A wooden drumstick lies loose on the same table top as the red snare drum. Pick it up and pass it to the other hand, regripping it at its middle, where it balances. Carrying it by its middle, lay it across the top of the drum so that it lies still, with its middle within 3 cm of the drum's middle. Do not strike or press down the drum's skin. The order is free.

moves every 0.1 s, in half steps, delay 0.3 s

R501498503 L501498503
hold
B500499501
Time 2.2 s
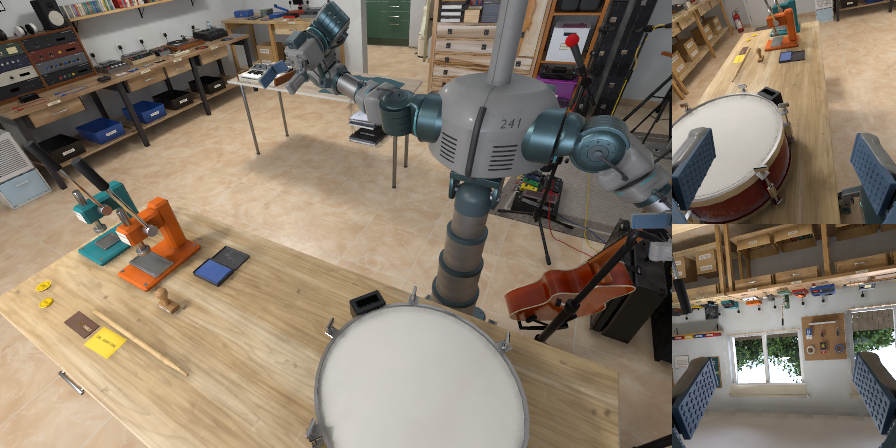C539 R461564449436544437568494427096e483583549 L608599347410524537542524588096e687645371

hold
hold
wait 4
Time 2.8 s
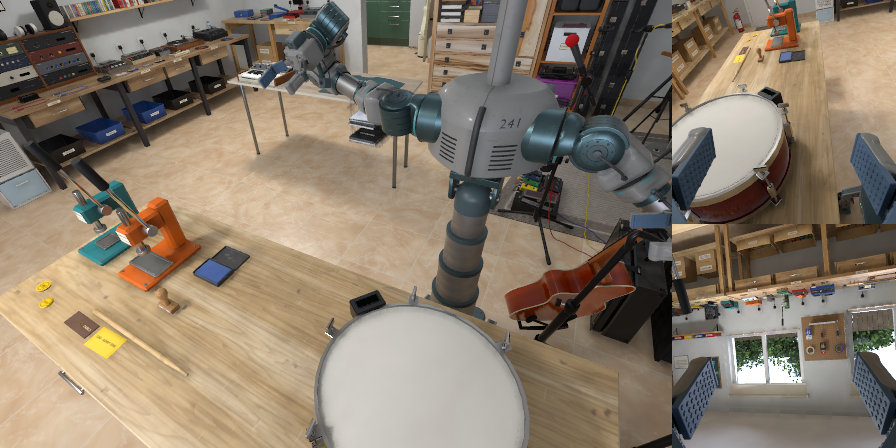C539 R460564449437544437568494427096e483583549 L608599347410524537542524588096e687645371

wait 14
B500498500
B501488500
B502473501
B503459501
B504449501
B504444501
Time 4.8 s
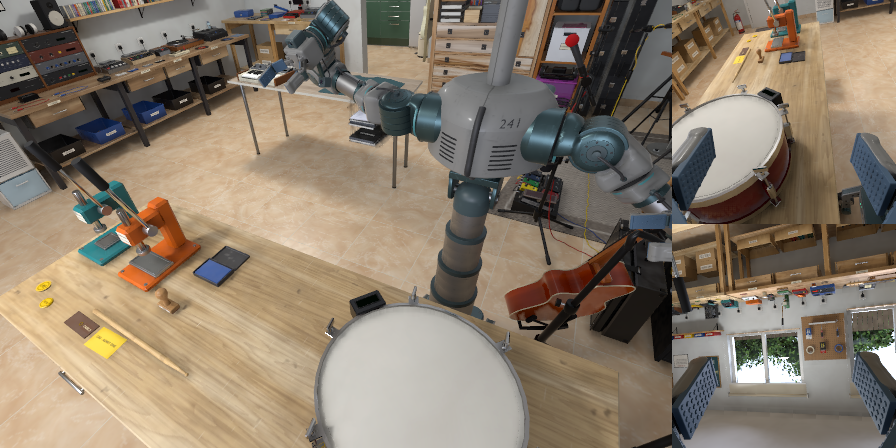C539 R459563450436544437569495427096e478583552 L606600348410523537542523588096e682645374

B504447501
B503455501
B502467501
B502482500
B500495502
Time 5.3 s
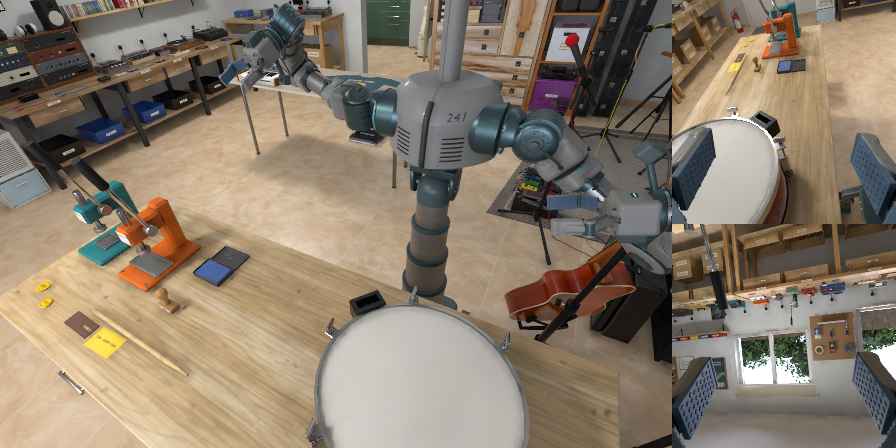C539 R428565467437544436569493428096e454584566 L576598366410525536542524588096e658644388

B496496512
B493490526
B489481539
B486474550
B483468560
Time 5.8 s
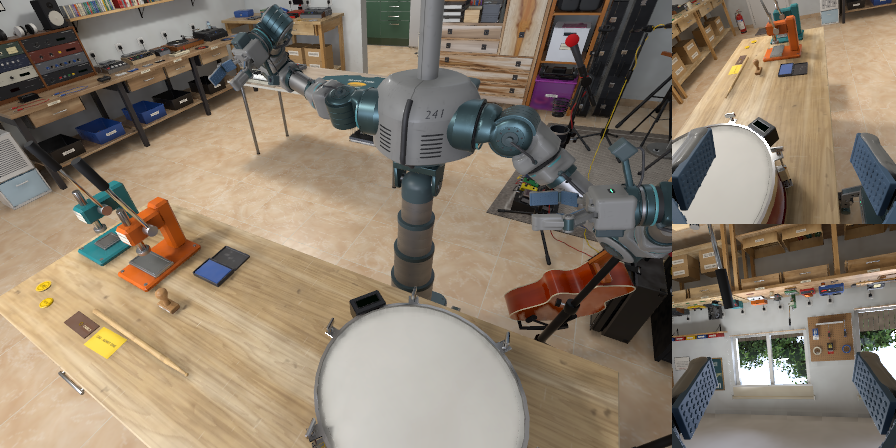C539 R429564463439544434572495431096e443582564 L581600367408523533538523590096e656645397

B482466567
B481466571
B481468572
B482469571
B484472564
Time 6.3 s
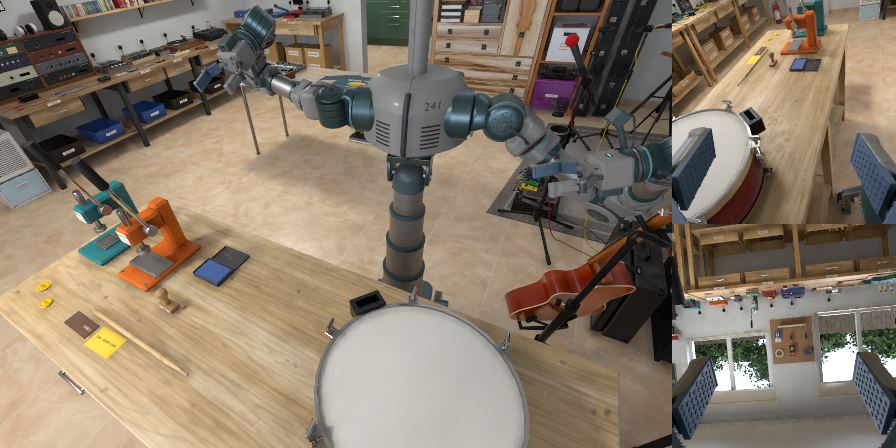C539 R421564452456544422586494449096e417584555 L591598395403524510516524596096e661644438

B485475557
B488480546
B491485533
B494491519
hold
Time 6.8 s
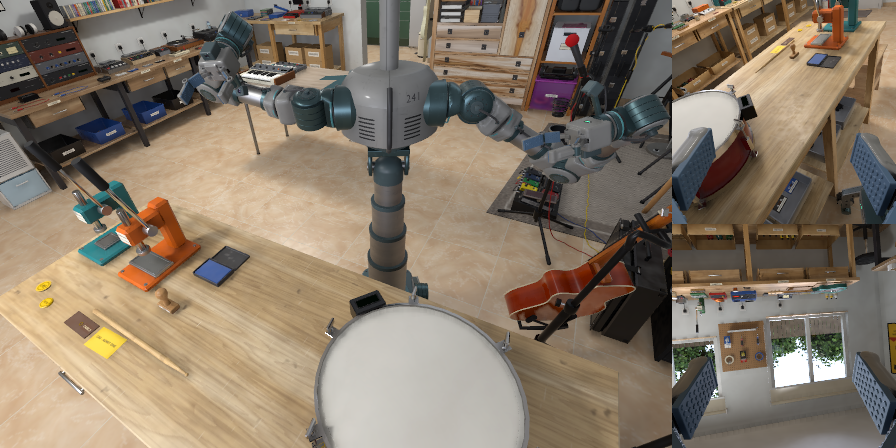C539 R422564437476544414595494470096e393583535 L600598420404524488494524597096e658645479

hold
hold
hold
hold
hold
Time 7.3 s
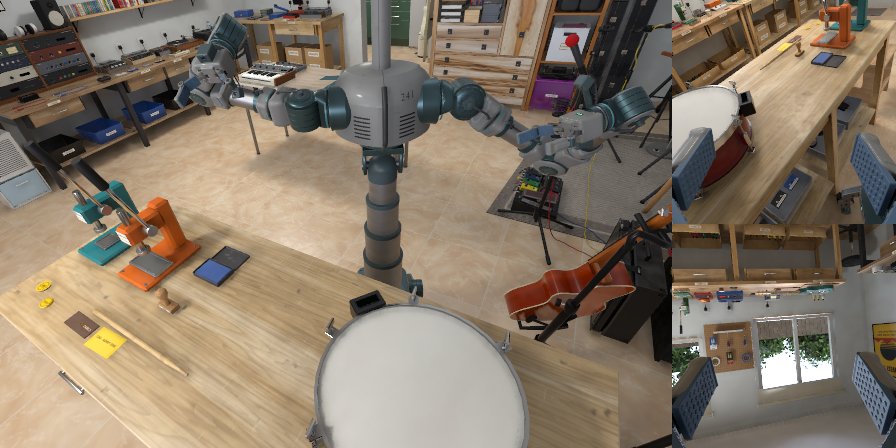C539 R423564435478544413596494473096e390583532 L602599424404524485490524597096e657645485

hold
hold
hold
hold
R491518487505498504500
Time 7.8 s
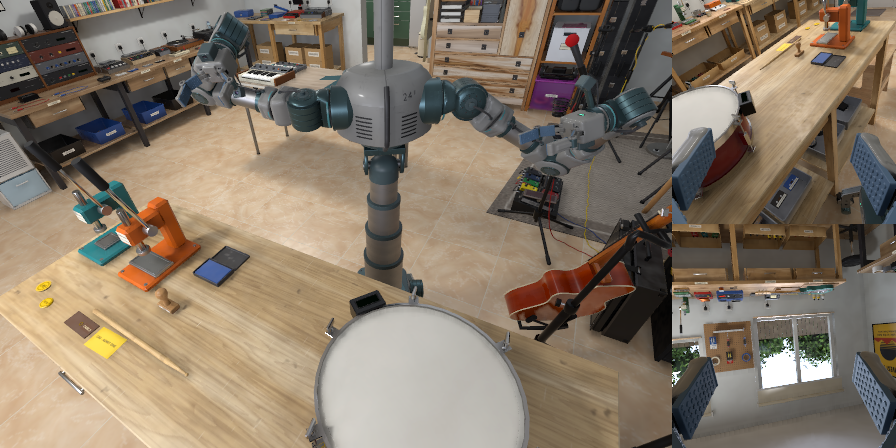C539 R422564435478544413596494473096e390583532 L601599424404524485491524597096e657645485

R480542468511498510500
R473562451515496514500
R467576439521494517500
R466582437524492519500
R466584439526492519494
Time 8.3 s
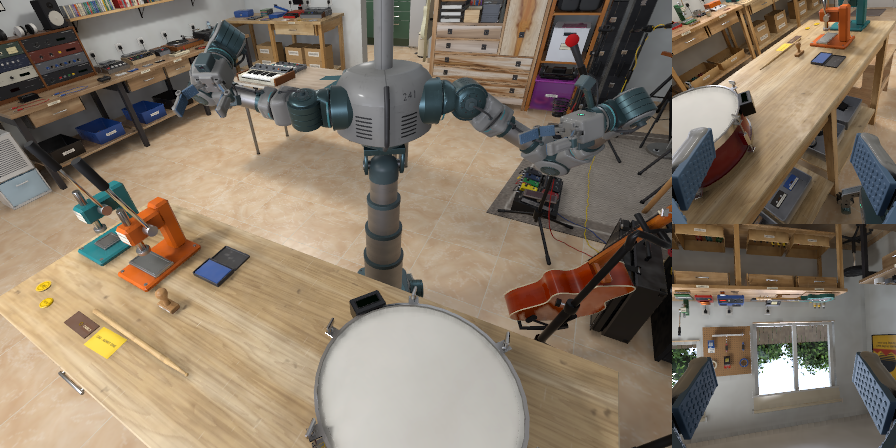C539 R419572428477549416597502475096e389583530 L602599424404524485491524597096e657645485

R466582439525490521500
R466582439528488520489
R465582440528488520500
R466580441530486521495
R469578445531486519500
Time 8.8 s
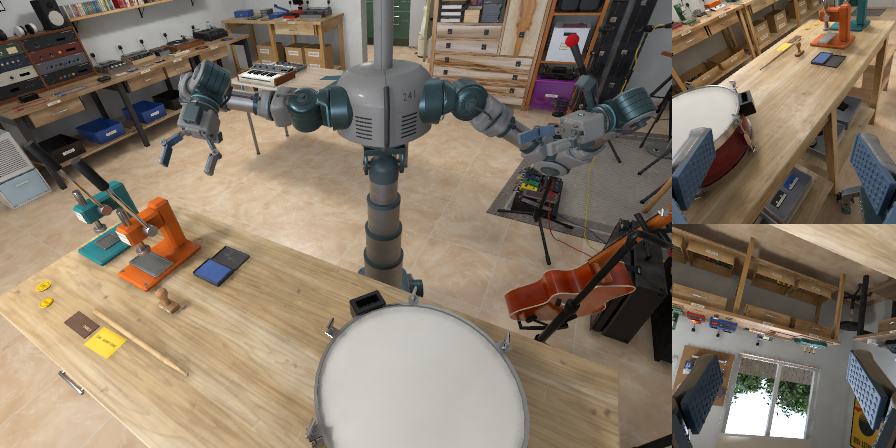C539 R409595410474564428596525488084e385585515 L601599424404524485491524597096e657645485

R469576449530486517495
R470574452530484517500
R472574453530482517496
R472572453531482515500
R473568456531482515495
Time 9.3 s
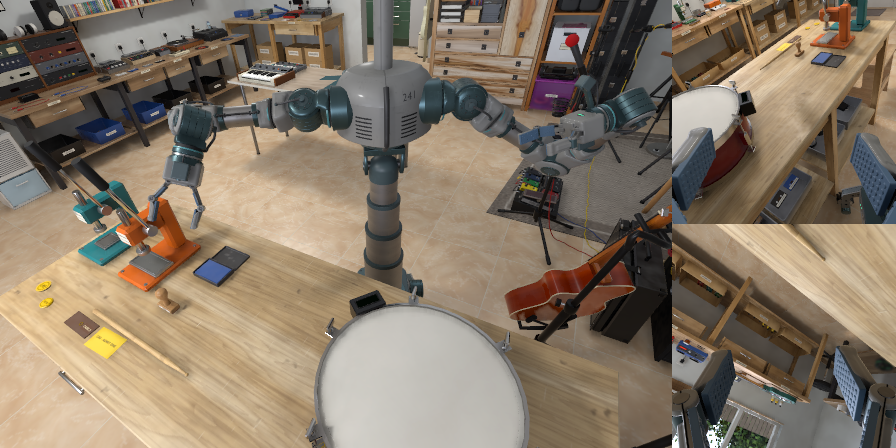C539 R400617395472578444591541511074e384600494 L601599424404524485491524597096e657645485

R474568458531482513500
R475568461531480513494
R474566463530480510500
R476566464530480508495
R475566465530478508500
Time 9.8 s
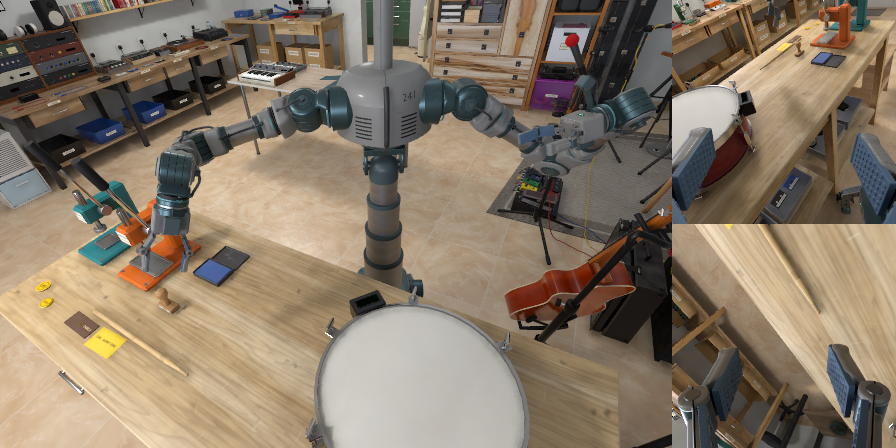C539 R393637382470588464581544540058e389612476 L601599424404524485491524597096e657645485

R474566467530478508494
R477568471530478506500
R477568471531476504496
R475570474530476502500
R475570479529478501500
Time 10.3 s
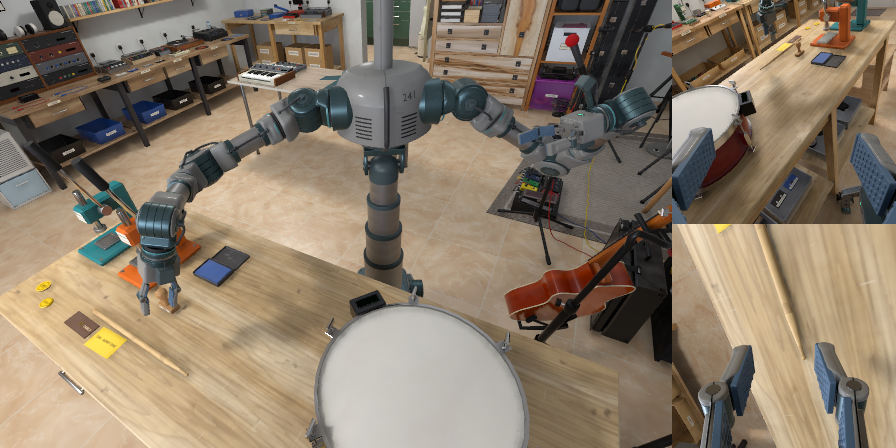C539 R386656372470594485567532566046e398618459 L601599424404524485491524597096e657645485

R478562485524482501500
R485550490518484500500
R492526498511490501500
hold
hold
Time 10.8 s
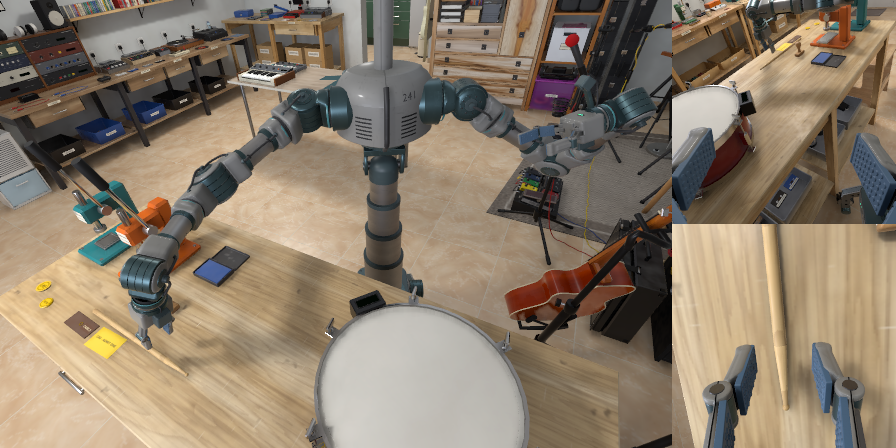C539 R379675365472596503553513584042e412620442 L601599424404524485491524597096e657645485

hold
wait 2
R501496503
R500494504
hold
hold
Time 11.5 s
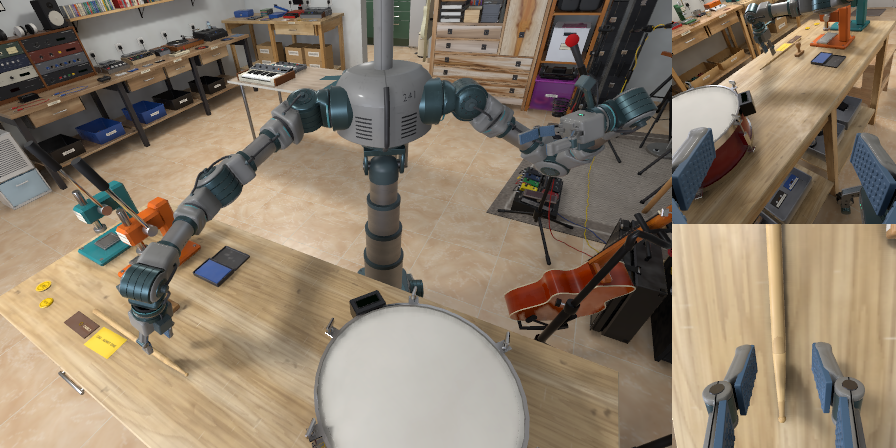C539 R379676365471596504552512585042e413620441 L601599424404524485491524597096e657645485

hold
R495512502
R487528500500500500497
R484542501
R484546501497500501497
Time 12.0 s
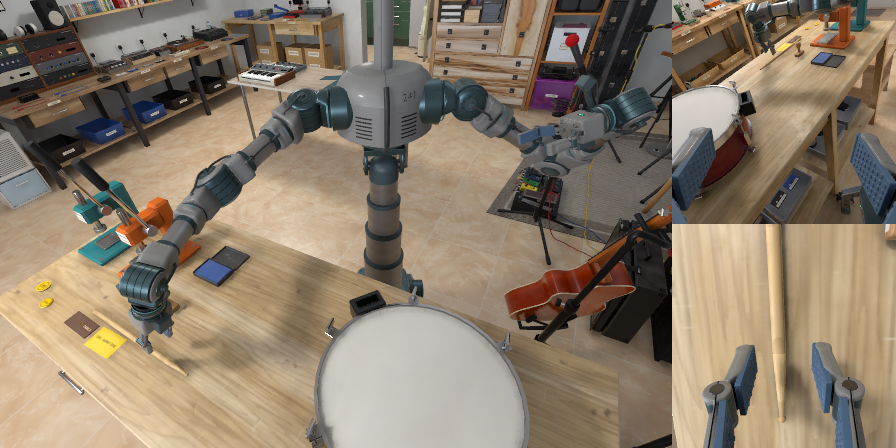C539 R378677365471596504552512585042e414620441 L601599424404524485491524597096e657645485

R487540505
R491526505
R496514505
R497506505
R500502504
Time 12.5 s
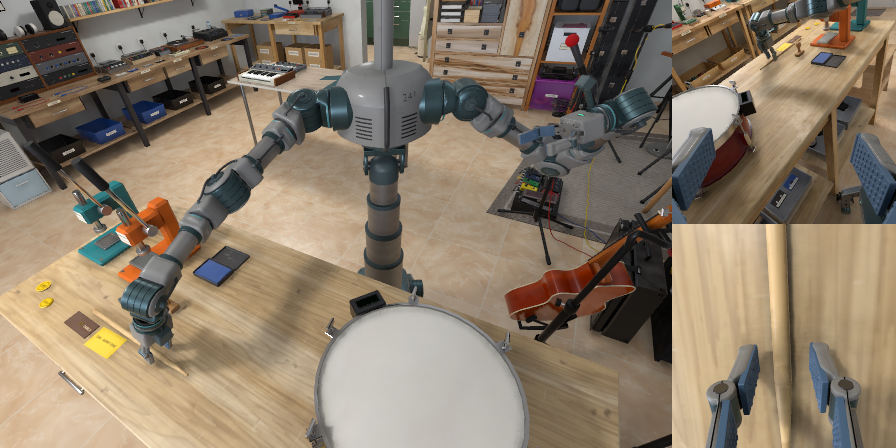C539 R374688365471596504552512584038e421621436 L601599424404524485491524597096e657645485

hold
hold
R500502504500500500462
hold
hold
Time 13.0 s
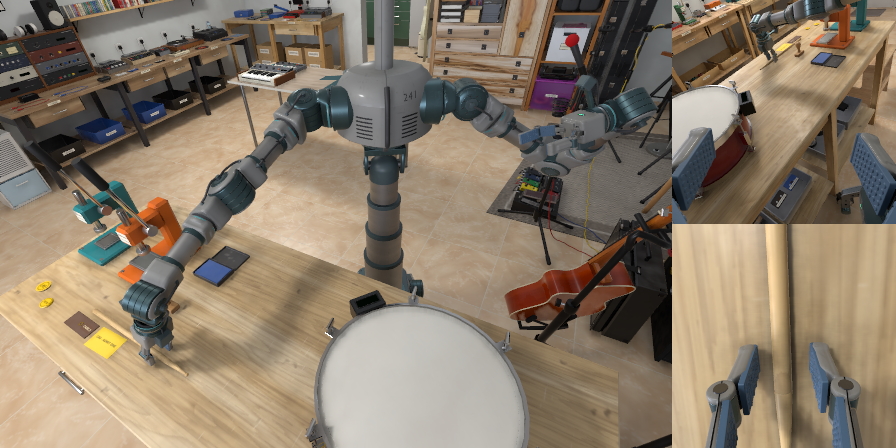C539 R374689365471596504552512585038e423621434 L602599424404524485491524597096e657645485

hold
hold
hold
hold
hold
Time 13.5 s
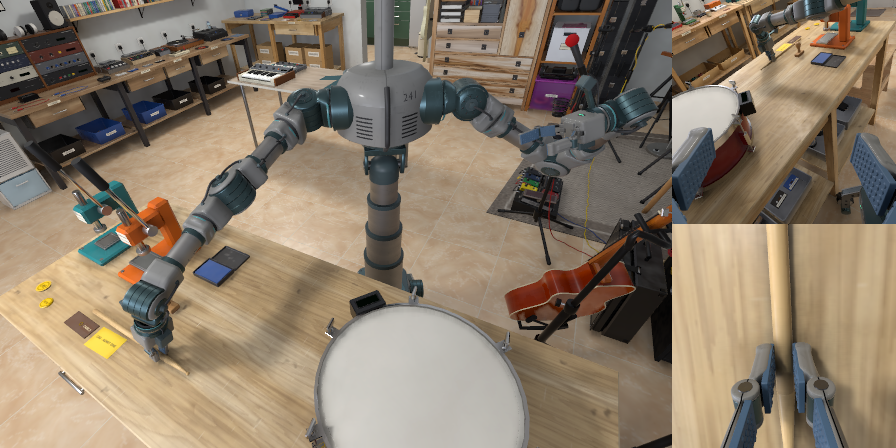C539 R374689365471596504552512585013e424621434 L602599424404524485491524597096e657645485

R501482503 L486500497499500497500
R505462504500498500500 L473504491498502495500
R511448510503492499500 L463506489496504494500
R518442513504482497500 L459508489496504494500
R526442515504472497500 L456508485497504492500
R531448515504466497500 L457508483495504491500
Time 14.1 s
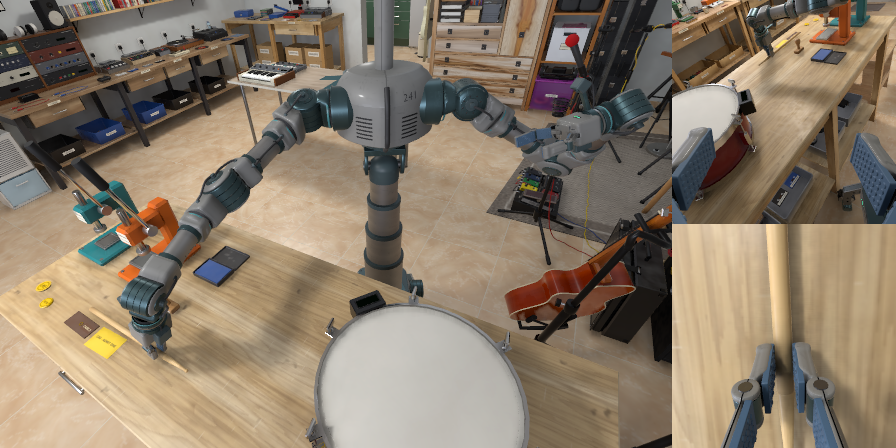C539 R375683365471596504549512586013e416621439 L597600422405526486493525597096e658643483

R533454514506464496500 L460508482495504491500
R535456515505462498500 L460508482496504489500
R538458514505462498500 L460508482496504489500
R539460517505462498500 L460506482495504491500
R541462516505462498500 L460506482495506491500e490488453
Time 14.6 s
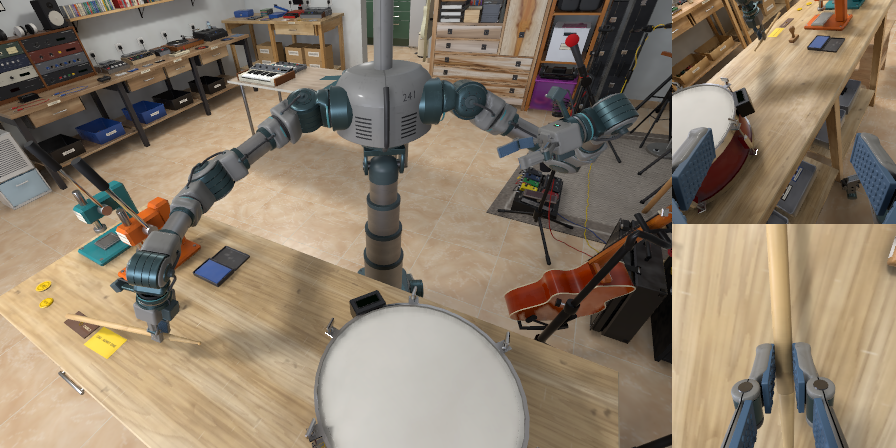C539 R383670369472596498520508598013e405619450 L584603416407535490500528596096e660637477

R543464517504462500500 L460506482495506491500
R543466517504462500500 L459506480496506489500
R545468518504462500500 L459506480495506488497
R544468519504462500500 L460506482495506488500
R547468518504462500500 L460506482496506489494
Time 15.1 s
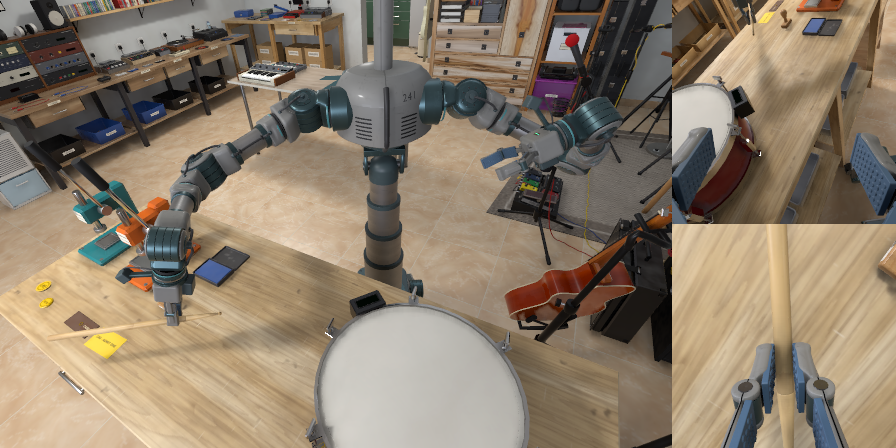C539 R395661372474596491484504599013e399616457 L572605410410544495509531595096e657632464

R547470518504462500500 L459504480495506491500
R548472519504460502500 L459506480495508488496
R550472520504462502500 L460506482495508488500
R550472520504462502500 L460506482495508488497
R552474521504462502500 L460506482495508488500
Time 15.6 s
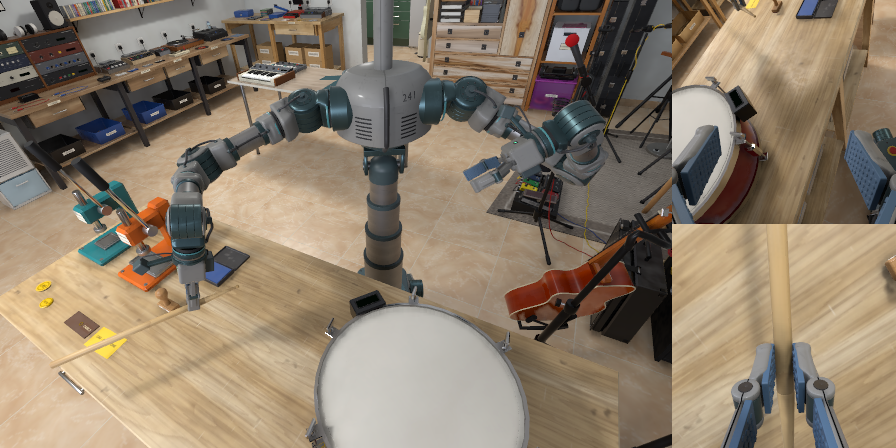C539 R407654377477596485449501586013e396614461 L560608404415553499520533592085e649631449

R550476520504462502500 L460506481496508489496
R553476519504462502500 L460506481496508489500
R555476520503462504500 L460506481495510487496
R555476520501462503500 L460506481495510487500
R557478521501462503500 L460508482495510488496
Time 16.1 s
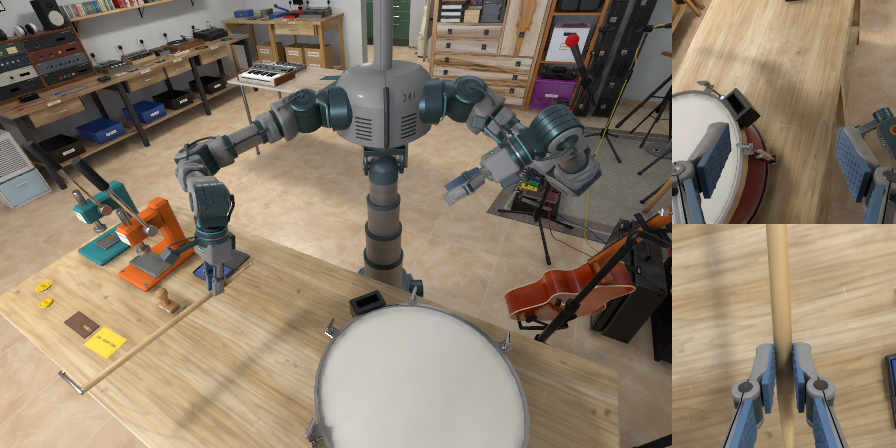C539 R421648382481596481421497562013e395612463 L549610398422562504532534589077e638628436

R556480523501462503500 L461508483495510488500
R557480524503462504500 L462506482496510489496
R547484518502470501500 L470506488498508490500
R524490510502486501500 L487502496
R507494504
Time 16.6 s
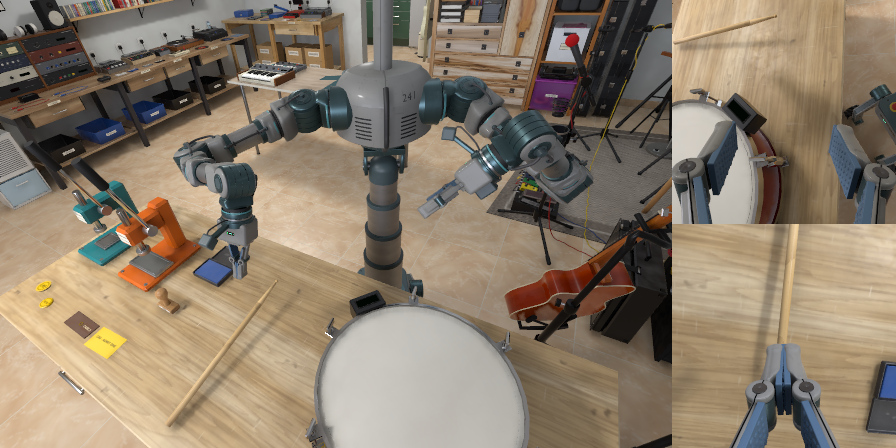C539 R436643388486596476405493529000e395611462 L537613393431571510545532583064e625624426

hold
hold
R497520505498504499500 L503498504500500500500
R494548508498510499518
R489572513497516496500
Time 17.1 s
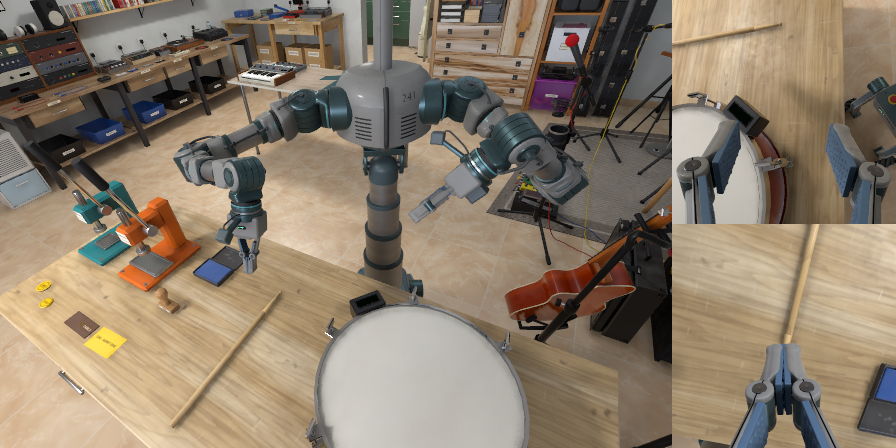C539 R439642389487596476403493523000e396611461 L535613392433573510547531583065e623623424

R487586514495522496536 L502496501
R487592514494524495500
R487590509494522495519
R489576504495518496500
R493556501496514498500
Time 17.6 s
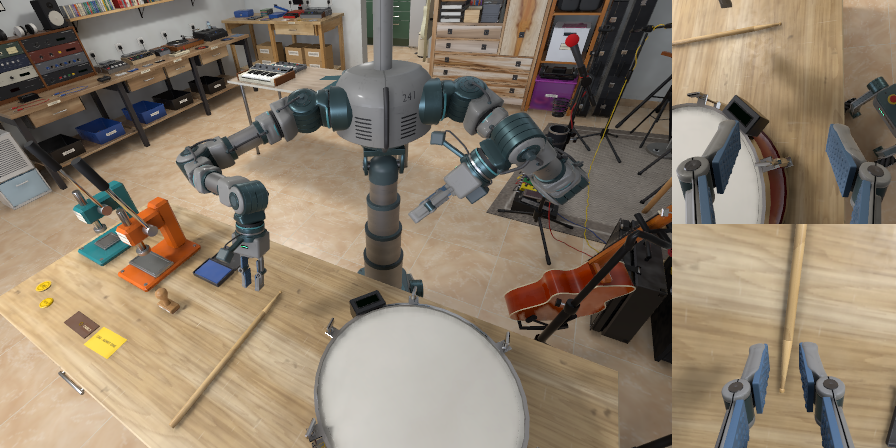C539 R436663391486596475408497539036e394617467 L535613392433573511547531583065e623623424

R497530501
L503498504
R503496504500500500500
hold
R502498501
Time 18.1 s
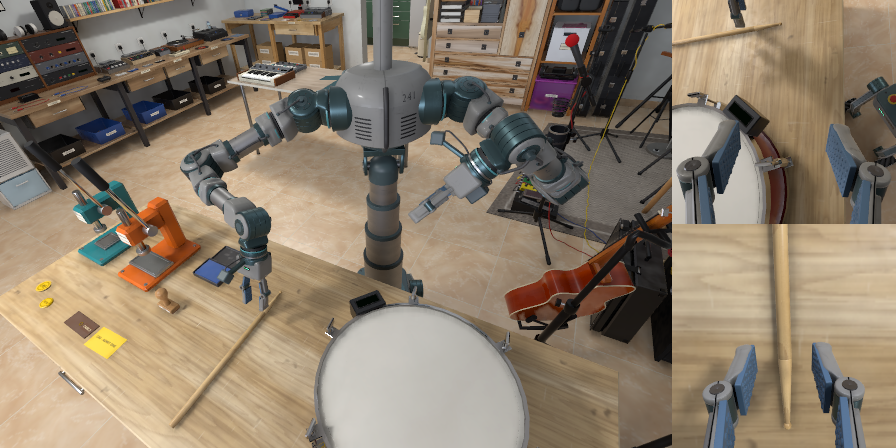C539 R433676391485595474413500549042e394621469 L535613392433573511547531583065e623623424

R499512497
R498528495500500500497
R496542489
R495546488
R495538491
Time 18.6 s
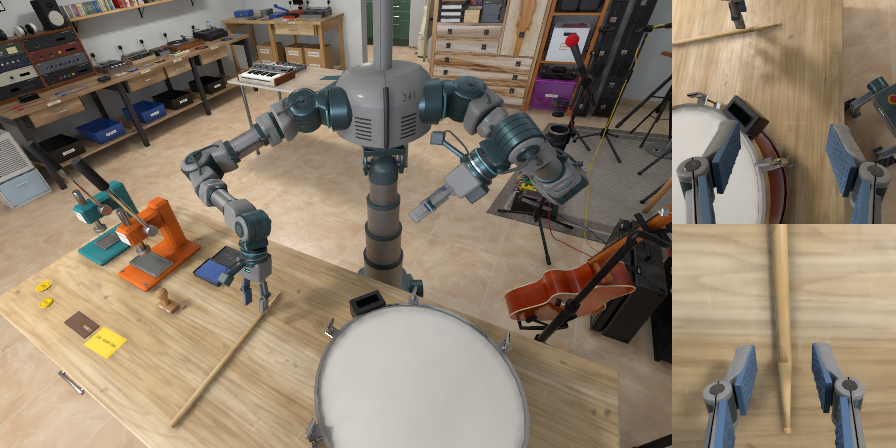C539 R433680390486596474413500549039e394622469 L535613392433573511547531583065e623623424

R498526495
R498514499
R500508500
hold
R502500501500500500500
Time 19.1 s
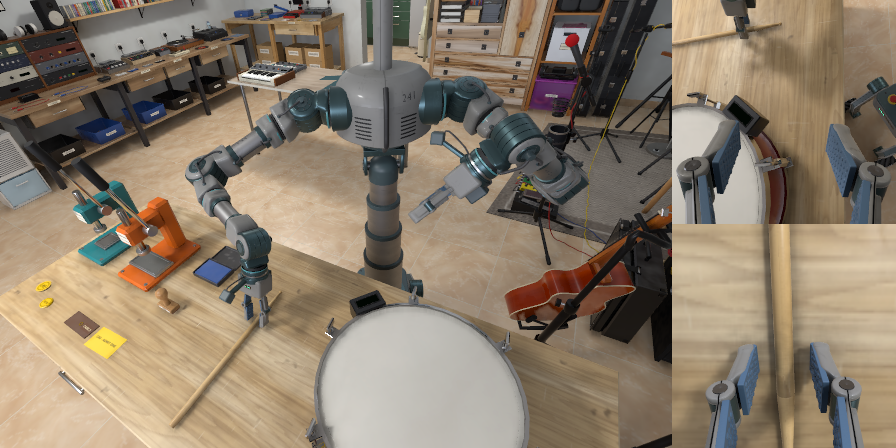C539 R432690387486596475413500549039e396626468 L535613392433573511547531583065e623623424

hold
R502500501500500500490
R502500501500500500490
R501500503500500500464
hold
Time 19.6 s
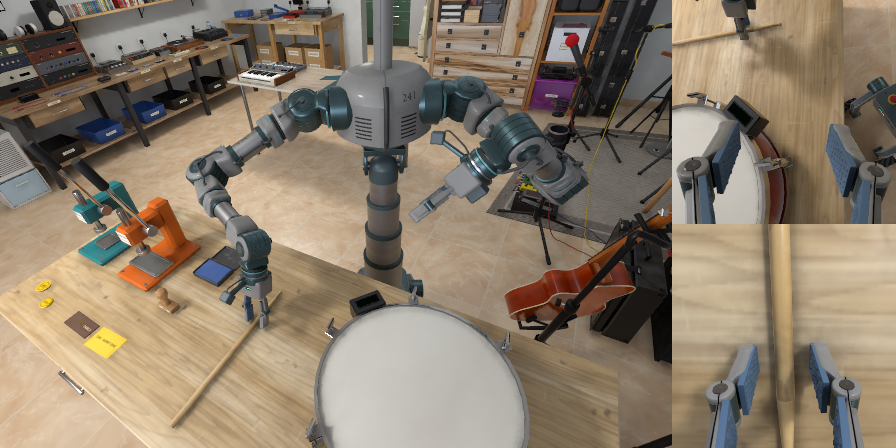C539 R432690387486596474413500549036e396626468 L535613392433573511547531583065e623623424

hold
R502502501
hold
hold
hold
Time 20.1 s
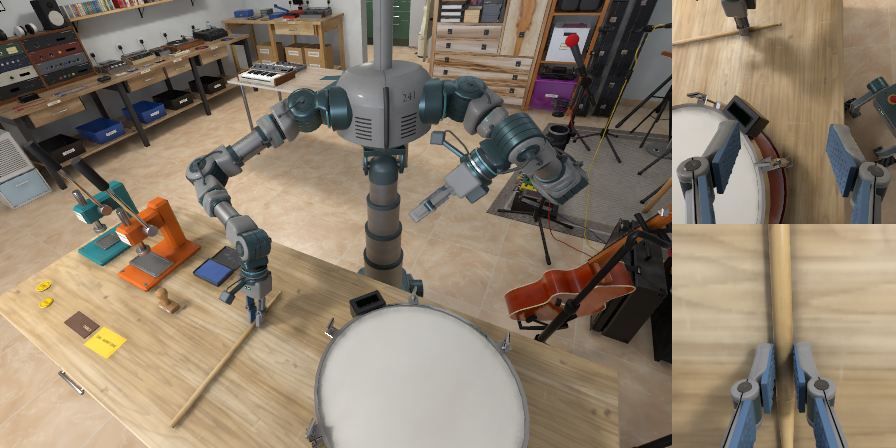C539 R432690387486596474413500549013e396626468 L535613392433573511547531583065e623623424

hold
R502484501 L495496497
R504462502 L485496495
R506434501500498500500 L477496493499502497500
R511416505501494503500 L476496490498504495500
R521400508501484503500 L476496490498506495500
R530396508501474503500 L476498490497506492497
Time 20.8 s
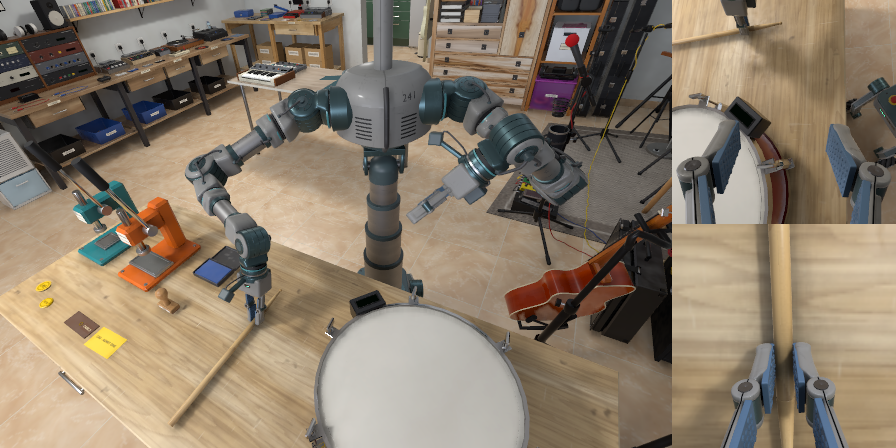C539 R432685387486596474413500548013e395623468 L532613391433573511547531582065e620622422

R539398510501468503500 L478496491497508492500
R545404513502464505500 L478496491497508492495
R550414516502464505500 L480496490497506492500
R555422516500462504500 L482498491497506492497
R556432517500462504500 L483498494497508492500
